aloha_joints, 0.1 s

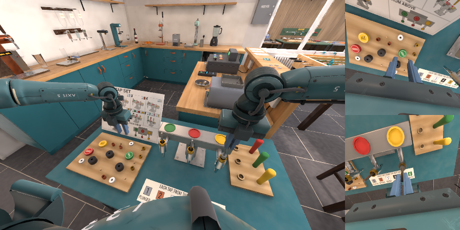R joints 119 37 -112 120 -71 76 -99, 369 -124 277, 0 0 -100, -10 -99 0, 7. L joints 111 62 -125 107 -84 72 -140, 431 319 180, -1 -1 -100, -3 -100 1, 28. Torso joints 455. Base. Head 11 40. Camera 113 16 592, 75 15 -64, 19 -98 0
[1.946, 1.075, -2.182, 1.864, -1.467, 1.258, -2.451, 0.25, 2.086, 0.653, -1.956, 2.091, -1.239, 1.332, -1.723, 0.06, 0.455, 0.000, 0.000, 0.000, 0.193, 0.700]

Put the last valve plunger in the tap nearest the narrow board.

[1.947, 1.075, -2.181, 1.865, -1.467, 1.259, -2.451, 0.25, 2.081, 0.650, -1.971, 2.096, -1.252, 1.315, -1.720, 0.00, 0.454, 0.000, 0.000, 0.000, 0.192, 0.699]
